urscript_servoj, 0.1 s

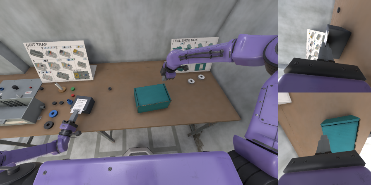R joints 129 25 30 96 -46 -51 -41, 573 -197 1011, 21 3 -98, -97 -13 -21, 0. L joints 35 81 75 100 112 -81 -83, 420 413 877, 99 -17 0, 0 0 -100, 0. Torso joints 834. Base. Head -3 56. Camera 121 -4 1537, 56 -3 -83, -5 -100 0
servoj([2.2539, 0.4389, 0.5222, 1.6726, -0.7967, -0.8835, -0.7152]) # right
rq_move(255) # right
servoj([0.6056, 1.4153, 1.3123, 1.7455, 1.9558, -1.4214, -1.4487]) # left
rq_move(255) # left
set_torso([0.834])
set_base([0.000, 0.000, 0.0000])
set_head([-0.0488, 0.9811])

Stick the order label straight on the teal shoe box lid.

servoj([2.2548, 0.4382, 0.5220, 1.6738, -0.7972, -0.8831, -0.7141]) # right
servoj([0.6147, 1.4372, 1.3133, 1.7707, 1.9485, -1.4073, -1.4583]) # left
rq_move(254) # left
set_base([0.000, 0.000, 0.0002])
